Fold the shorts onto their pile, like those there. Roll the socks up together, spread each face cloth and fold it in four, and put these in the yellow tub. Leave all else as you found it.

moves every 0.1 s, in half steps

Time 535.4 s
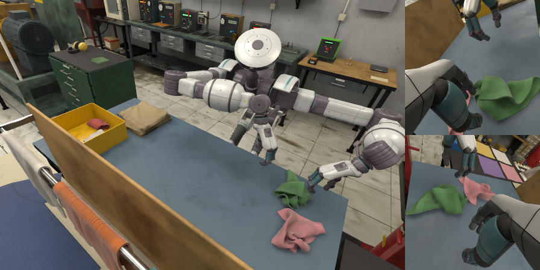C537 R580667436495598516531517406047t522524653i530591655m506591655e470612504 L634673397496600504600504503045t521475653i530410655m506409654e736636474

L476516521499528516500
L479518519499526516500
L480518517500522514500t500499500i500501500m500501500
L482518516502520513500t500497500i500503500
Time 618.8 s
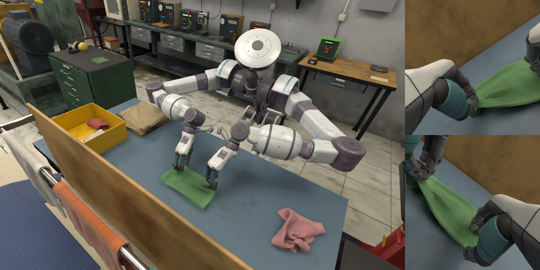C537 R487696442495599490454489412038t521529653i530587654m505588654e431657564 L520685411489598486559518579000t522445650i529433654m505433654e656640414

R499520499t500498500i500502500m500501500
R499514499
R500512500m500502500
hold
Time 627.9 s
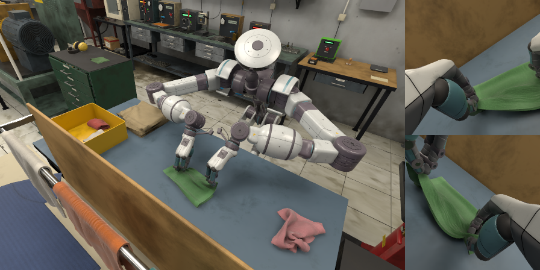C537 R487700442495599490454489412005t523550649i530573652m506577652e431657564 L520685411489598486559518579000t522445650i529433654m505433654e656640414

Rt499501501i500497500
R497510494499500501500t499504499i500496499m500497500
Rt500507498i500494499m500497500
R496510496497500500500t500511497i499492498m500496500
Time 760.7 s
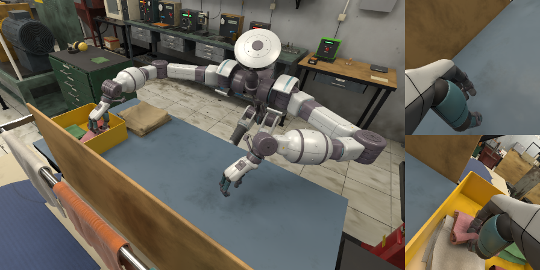C537 R364689496496600495440493420010t520544653i530574655m506575654e429640624 L541684401500600500583500555040t522472653i530412655m505412655e679635421

R504500504t504492501i500503500m500501500
R504500504t503492500i500505500m500504500
R504498504t501498500i500502500
R504498507t499497500i500504500m500506500
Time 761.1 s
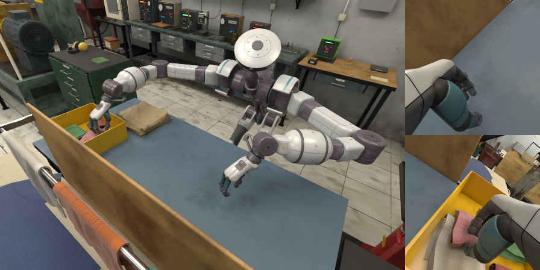C537 R364689496496600495440493420023t523536653i530579655m506580654e430640625 L541684401500600500583500555040t522472653i530412655m505412655e679635421

R504498507t499499500i500502500
R503494506t499496500i500505500m500506500
R501488501t499498500i500502500m500501500
R501480501t500496500i500504500m500502500
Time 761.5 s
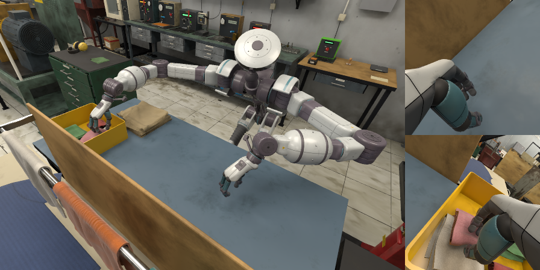C537 R365687497496600495440493420031t521533653i530583655m506585654e430640626 L541684401500600500583500555040t522472653i530412655m505412655e679635421

R501474501t500498500i500502500m500500501
R501464501t500495500i500504500m500503500
R500456500t500498500i500501500m500501500
R499446499t500497500i500503500m500503500
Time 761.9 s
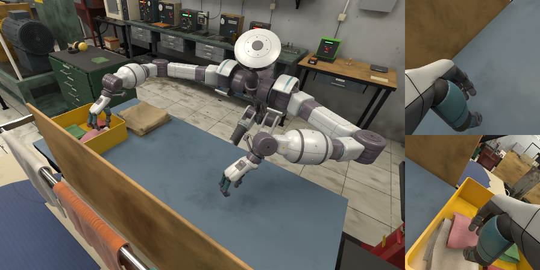C537 R365679498496600495440493420037t521529653i530586655m506587655e430639626 L541684401500600500583500555040t522472653i530412655m505412655e679635421

R497438497i500502500m500501500
R499430496t500498500i500502500m500502500e497478489
R497422494i500501500e497472486
R497414494
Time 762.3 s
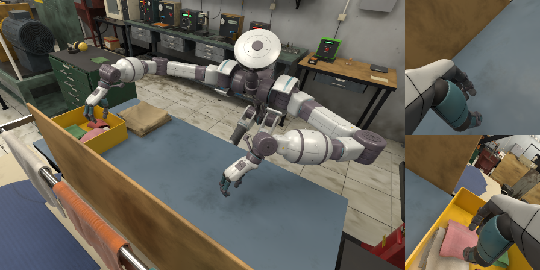C537 R364665497496600495440493420041t521527653i530589655m506589655e429635624 L541684401500600500583500555040t522472653i530412655m505412655e678635421

R499410496t500499500i500501500m500501500
R501410501
R501408507t500499500i500501500m500501500
R504414513
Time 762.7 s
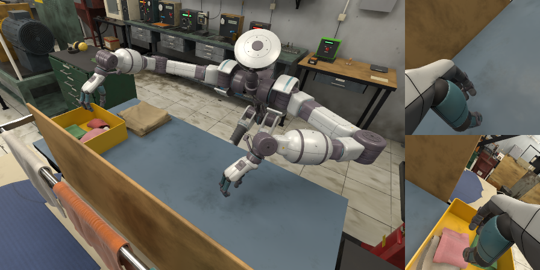C537 R364647497496600495440493420043t521527653i530590655m506590655e429631620 L541684401500600500583500555040t522472653i530412655m505412655e678635421

R507424513
R506444511e500478497
R503462508
R500480506
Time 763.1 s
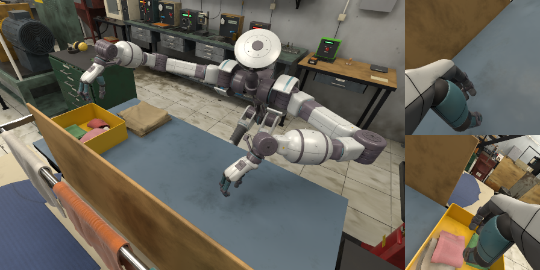C537 R365636499496600495440493420043t521526653i530590655m506590655e429627619 L541684401500600500583500555040t522472653i530412655m505412655e678635421

hold
hold
hold
R499520501500496500500
R494540503500490500500
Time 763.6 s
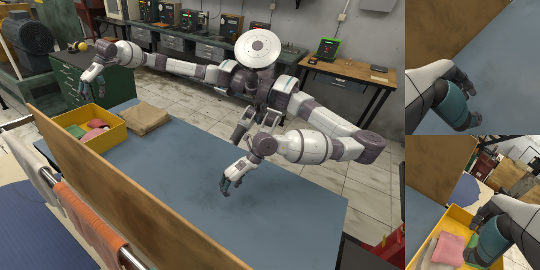C537 R365636499496600495441493420043t521526653i530590655m506590655e429627619 L541684401500600500583500555040t522472653i530412655m505412655e678635421

R489566506500486500500
R486578506500484500500
R487588504500484500500
R487588504500484500500e502522513
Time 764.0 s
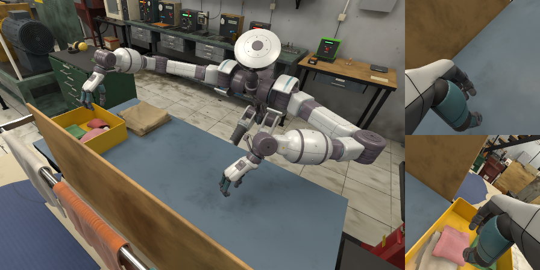C537 R363651500496600495450494414043t521526653i530590655m506590655e429632622 L541684401500600500583500555040t522472653i530412655m505412655e679635421

R489584506501486499500e501518510
R490578504500486500500i500499500e503518511
R492574503500490500500e501520507
R493568501500492500500e503518508
